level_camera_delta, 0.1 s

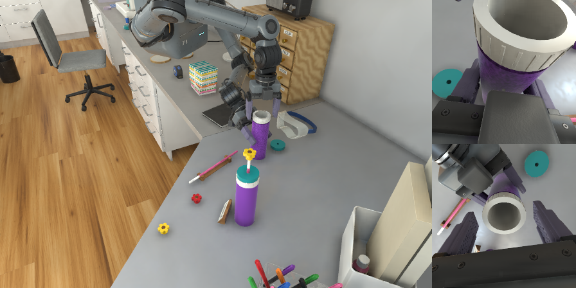R 158 547 891, 0 100 0, 99 0 13, 84. L 161 649 886, 50 46 -73, -82 0 -57, 65. Base. Camera 1567, 0 61 80, 100 1 0

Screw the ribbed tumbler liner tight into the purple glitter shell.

R500500499500500500460 L500500500500500500490 B500500500
